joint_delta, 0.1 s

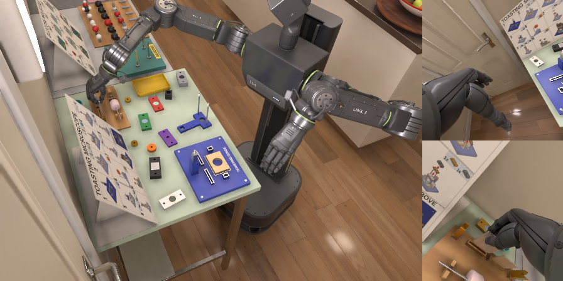R joints 116 59 -122 84 75 -55 51, 621 -408 110, 3 -1 -100, 94 -34 3, 0, tips 13 33 105, 20 45 106, 6 45 105, -8 34 51, -18 33 46. L joints 150 64 -118 111 98 -79 42, 470 279 296, 0 0 -100, -100 4 0, 81, tips 13 10 103, 18 -89 104, 3 -90 105, -11 -90 102, -24 -88 86. Torso joints 609. Base. Camera 1048 530 1046, -49 -42 -76, -70 71 6

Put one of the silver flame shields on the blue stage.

R561518502608481425567500t501507498i499496498m500498498r500500500l500500499 L501500500500500500500500 B500500500
